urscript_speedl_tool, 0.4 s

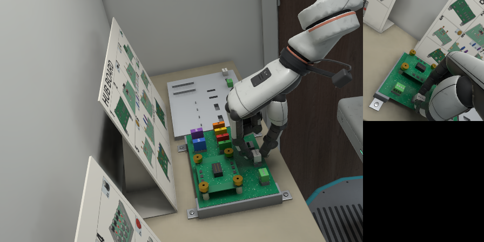R 74 510 588, -4 100 -2, -100 -4 -5, 2, tips 21 51 176, 23 82 178, 9 65 89, -15 60 80, -31 59 72. Camera 561, -10 57 82, 99 17 0

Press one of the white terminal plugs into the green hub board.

speedl(in_tool([-0.001, -0.001, 0.017, 0.00, 0.03, 0.02]), a=5)
rq_move(255)
set_thumb([0.008, 0.034, -0.015])
set_index([0.005, -0.035, -0.017])
set_middle([0.000, -0.002, 0.003])
set_ring([0.001, 0.003, -0.001])
set_little([0.000, 0.000, 0.000])
